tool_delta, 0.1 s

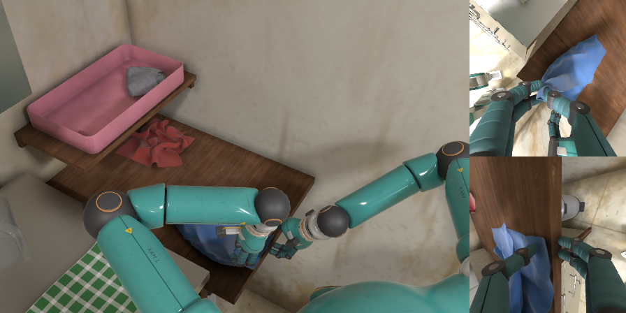R 110 1024 765, -55 77 33, 66 64 -40, 32, tips 0 -25 145, 12 24 147, -12 24 147. L 23 905 652, -25 94 25, -11 -28 95, 0, tips 0 -5 143, 12 -14 146, -12 -13 145. Base. Camera 1848, 1 68 73, 100 -2 0

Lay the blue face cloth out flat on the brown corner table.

R500501501500500500499t500500501i500500500m500500500 L500500500t500491495i500509497m500507497
